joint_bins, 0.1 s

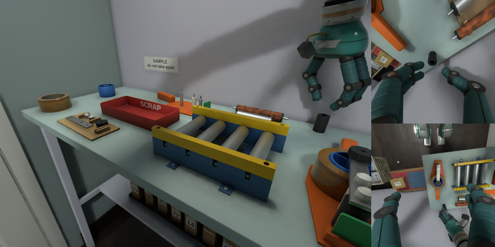R joints 132 51 -69 109 113 -98 0, 408 -33 268, 0 0 -100, 0 100 0, 126, tips 0 -75 146, 12 74 147, -12 74 147. L joints 107 40 -68 72 -100 78 107, 644 36 80, 18 -15 -97, 63 78 0, 35, tips 0 26 145, 12 -25 147, -12 -26 147. Torso joints 361. Base. Camera 165 56 191, 72 55 -42, 61 -79 0

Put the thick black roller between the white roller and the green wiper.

128 128 128 128 128 128 128 255 128 128 128 128 128 128 128 128 128 127 128 128 128 127 127 129 69 128 128 128 128 128 128 128 128 128 128 128 128 128
